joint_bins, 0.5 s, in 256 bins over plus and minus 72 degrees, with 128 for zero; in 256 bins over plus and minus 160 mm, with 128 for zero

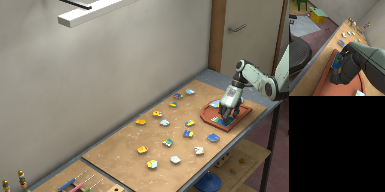R joints 37 16 66 30 -104 -125, 447 -163 31, 0 0 -100, 0 100 0, 24, tips 22 26 129, 22 86 131, 8 52 89, -14 49 79. Torso joints 811. Base. Camera -359 1302 1227, 58 -61 -54, -74 -68 -2

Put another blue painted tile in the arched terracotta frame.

126 124 139 130 123 135 62 127 125 129 128 131 128 128 128 129 128 128 128 128 128 128 128
